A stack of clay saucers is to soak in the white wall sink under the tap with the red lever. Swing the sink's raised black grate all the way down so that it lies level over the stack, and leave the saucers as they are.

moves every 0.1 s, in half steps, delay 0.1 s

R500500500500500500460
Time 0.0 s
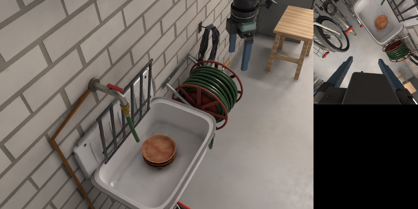C547 R546652431500600500477500597080e523607500

R484498509500504500460
R459492526499510502460
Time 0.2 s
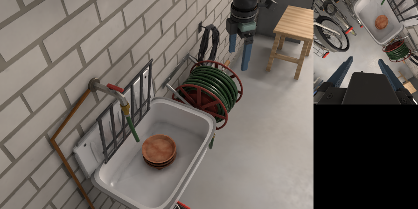C547 R546652431500600500477500597080e523607500

R435488540501514503500
R422488549501516503500
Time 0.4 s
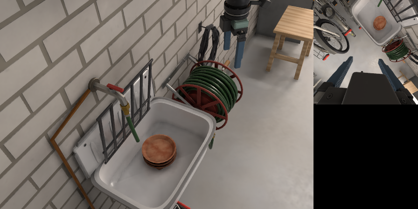C547 R540651435499600500482500598074e522607504

R415488552501518503460
R415490552501518503460
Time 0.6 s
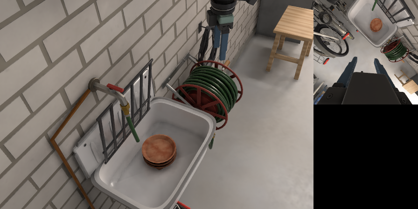C547 R531649440499600500488500599045e521607510

R415494552501518503461
R414496554501518503500
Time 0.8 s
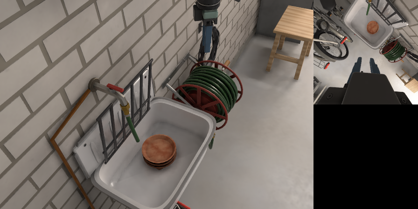C547 R521648446498600500495500600017e520607516

R414498554501520503500
R414502554501520503500
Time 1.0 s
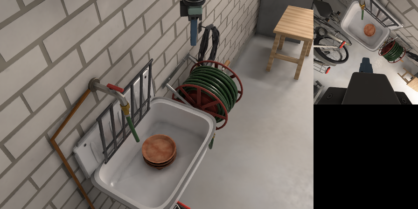C547 R512648452497600500502500600000e519608522

R415508552503518504500
R415512552503518504500
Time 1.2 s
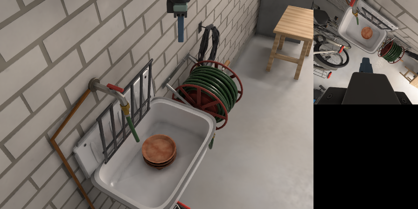C547 R502648458496600501510499600000e519608526

R415518552501520503500
R417524553500520504500
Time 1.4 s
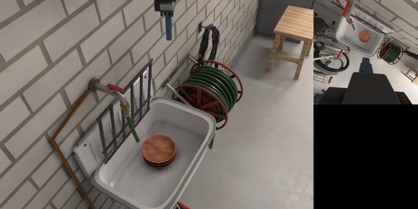C547 R493650464496600502517499599000e519609529

R421532550500518504500
R423542547501520503500
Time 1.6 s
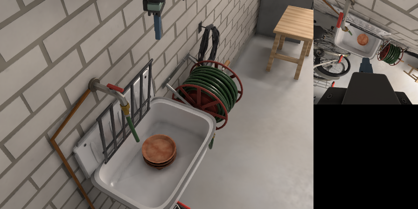C547 R483653469494600502525499597000e519611532

R427552543501520503500
R433562541502518505500
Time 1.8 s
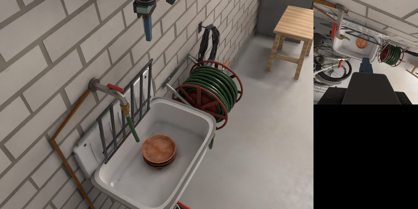C547 R475658475494600503532499595000e518613534

R442572537502516505500
R452580531501516503500
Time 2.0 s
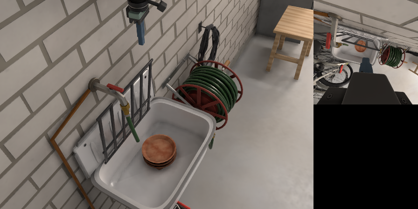C547 R468665479493600504538499592000e518617535

R462586525501516503500
R470592518500514504500
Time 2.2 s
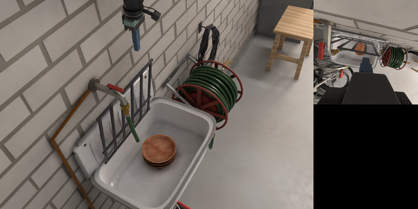C547 R463675482493600505544499590000e517621535

R477596513499510502500
R484596509499508502500
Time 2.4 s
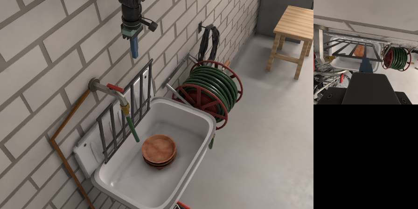C547 R460685484492600505548500587000e516626536

R491586504501506503500
R497568501501504503500
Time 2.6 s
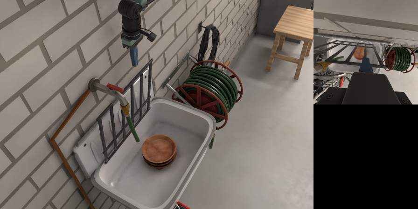C547 R458696485492600505551500586000e516631536

R500542500499504502500
hold
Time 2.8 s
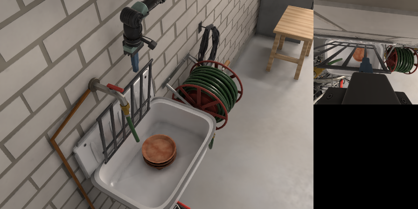C547 R458703485491599506552500585000e516635536

R500502500500500500500
hold
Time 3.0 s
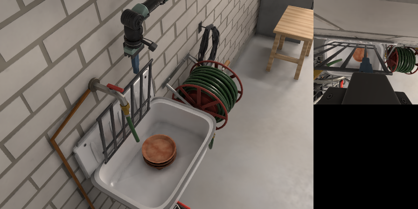C547 R458704485491599505553500585000e516636536

hold
R510502494
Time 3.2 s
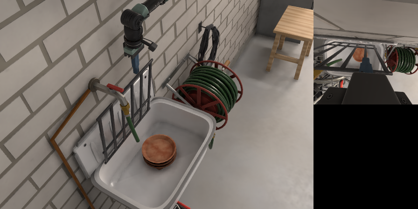C547 R458704485491599506552500585000e516636536

R525504486
R543510475
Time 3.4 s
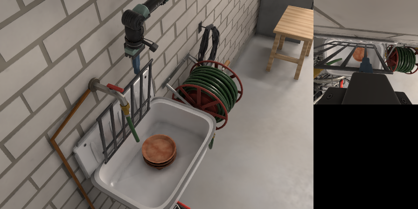C547 R460704484491599505552500585000e516636536

R557518465498500499500
R574528456497500496500
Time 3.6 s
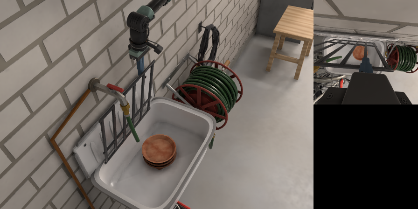C547 R465705481491599505553500585000e516636537

R582538449498500495500e503528499
R586546446498500492500
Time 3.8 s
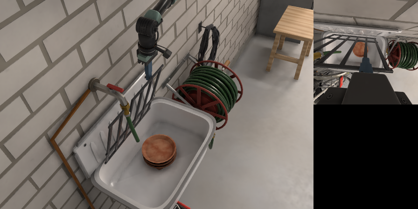C547 R473708476492600505553501585000e517638538

R583552447496500491500
R578558451495500493500
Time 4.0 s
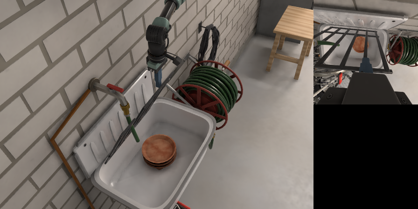C547 R483714470495600504553500585000e517641537

R575564454495500493500
R571570456497500494500
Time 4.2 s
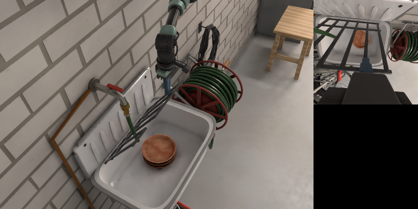C547 R491720465497600502553500585000e517645535

R566576458497500496500
R559582461497500496500
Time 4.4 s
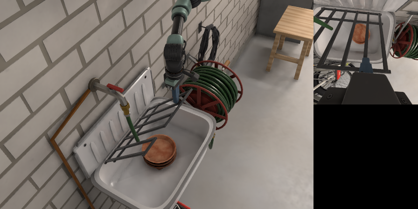C547 R499728460499600501553500585000e517650533

R555586466
R547590471e515552467
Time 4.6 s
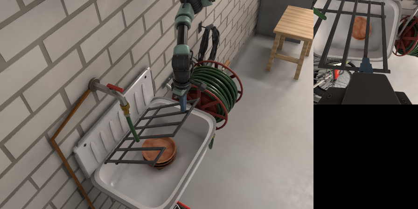C547 R505738456500600500553500585000e518655529

R542594473e521556466
R536596476
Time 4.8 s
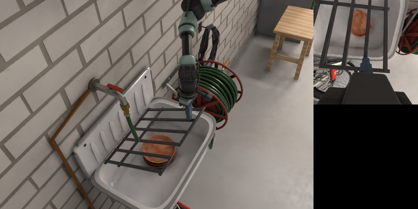C547 R510748453500600500553500585000e520661525

R530600482
R523596487
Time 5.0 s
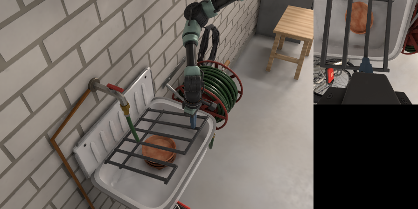C547 R514759451500600500553500585000e522666521

R516586491
R508570493
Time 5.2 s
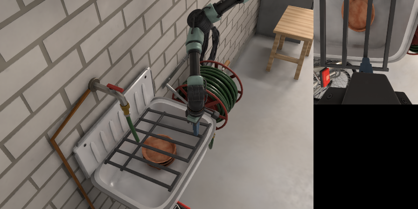C547 R516769449500600500553500585000e525672517

R504556497
R503542499
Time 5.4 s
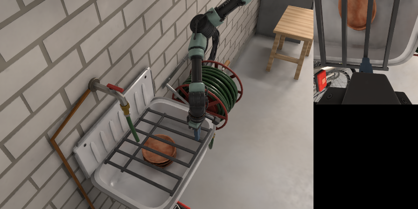C547 R517777449500600500553500585000e528675514

R502530501
R500518500
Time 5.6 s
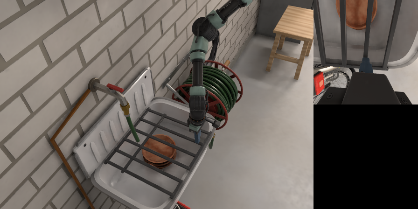C547 R518781449500600500553500585000e530677512

R500512500
hold
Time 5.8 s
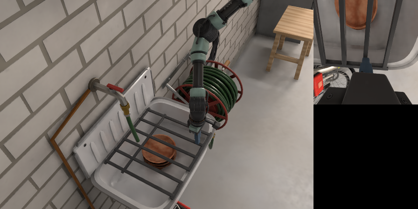C547 R518782449500600500553500585000e531678511

hold
R498486499500500500520
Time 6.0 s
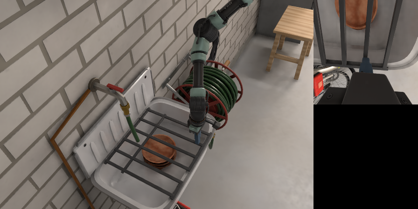C547 R518782449500600500553500585000e531678511

R501458498500500500540
R502422496500500500540e475472530
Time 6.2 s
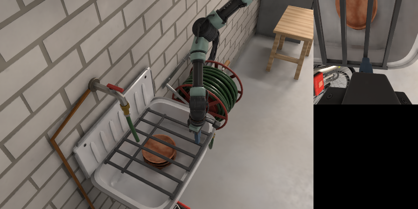C547 R518780449500600500553500585005e530678512

R506402497500500500540
R510398494500500500540
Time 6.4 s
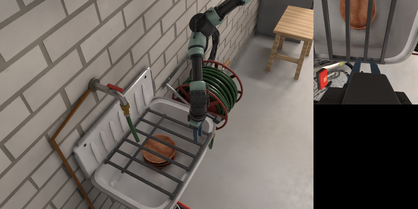C547 R518770448500600500553500585033e527675515

R515404490501500498539
R517424489
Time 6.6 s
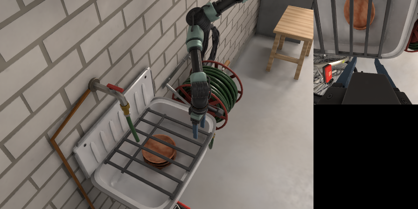C547 R519759447500600499553501585062e524670518

R516448491
R509474496
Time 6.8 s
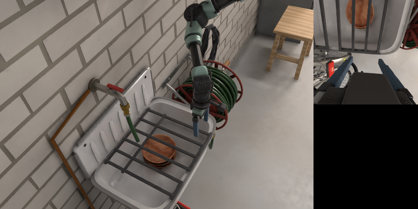C547 R521752446500600500553500585080e522666518

R503492499
hold
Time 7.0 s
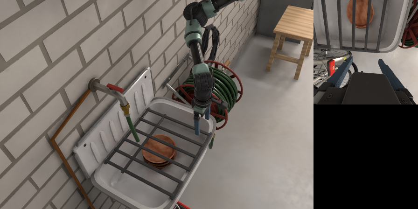C547 R522750446500600500553500585080e522665518

hold
hold
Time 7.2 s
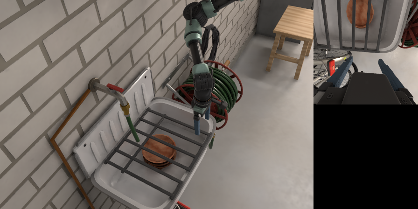C547 R522749446500600500553500585080e522664518

hold
hold
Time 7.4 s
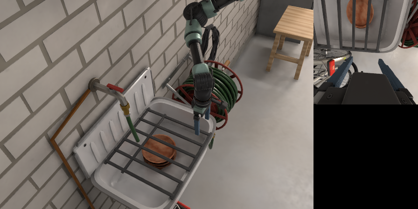C547 R522749446500600500553500585080e522664518

hold
hold
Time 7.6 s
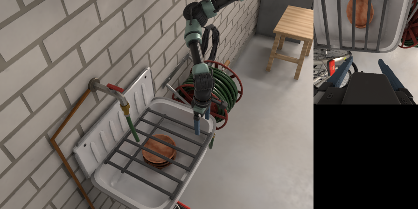C547 R522749446500600500553500585080e522664518

hold
hold
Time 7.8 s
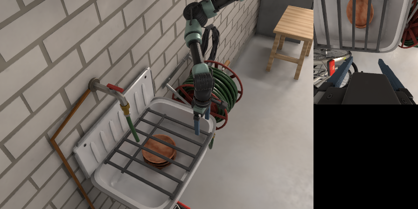C547 R522750446500600500553500585080e522664518

done
